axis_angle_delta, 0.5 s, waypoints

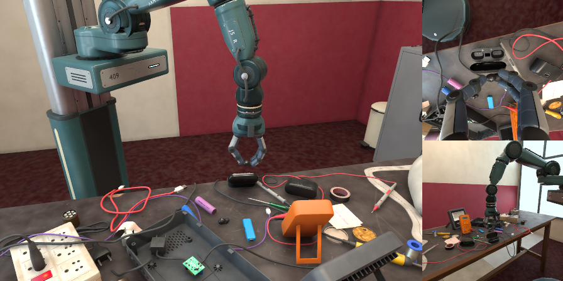R 528 44 91, 1 -1 -100, 81 58 0, 17, tips 0 -17 122, 10 16 123, -10 15 123. Camera 834 -552 477, -52 73 -44, 82 57 -2

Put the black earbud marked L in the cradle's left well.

position: -0.8 2.6 -1.0; rotation: 0.37 0.20 -0.91 0.9; gripper: 0.2; thumb: 0.0 0.4 -0.1; index: 0.0 -0.4 -0.1; middle: 0.0 -0.2 -0.1
